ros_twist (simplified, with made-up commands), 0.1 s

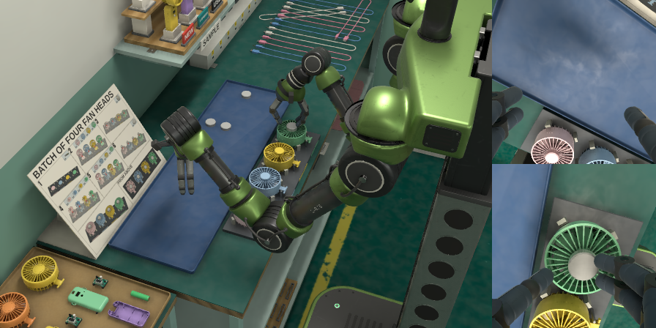R 422 -303 96, 0 0 -100, -94 -34 0, 41, tips 0 -30 146, 12 29 146, -12 29 147. L 581 103 167, 0 0 -100, 42 -91 -1, 103, tips 0 61 146, 12 -59 146, -12 -59 147. Base. Camera -18 1197 1348, 27 -68 -68, -93 -37 0

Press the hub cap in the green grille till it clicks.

right_twist: {linear: {x: 0.033, y: 0.011, z: -0.042}, angular: {x: 0.01, y: -0.03, z: 0.00}}
right_gripper: {position: 0.041}
right_thumb: {thumb_x: 0.000, thumb_y: 0.000, thumb_z: 0.000}
right_index: {index_x: 0.000, index_y: 0.000, index_z: 0.000}
right_middle: {middle_x: 0.000, middle_y: 0.000, middle_z: 0.000}
left_twist: {linear: {x: 0.000, y: 0.000, z: 0.000}, angular: {x: 0.00, y: 0.00, z: 0.00}}
left_gripper: {position: 0.103}
left_thumb: {thumb_x: 0.000, thumb_y: 0.000, thumb_z: 0.000}
left_index: {index_x: 0.000, index_y: 0.000, index_z: 0.000}
left_middle: {middle_x: 0.000, middle_y: 0.000, middle_z: 0.000}
cmd_vel: {linear: {x: 0.000, y: 0.000}, angular: {z: 0.00}}
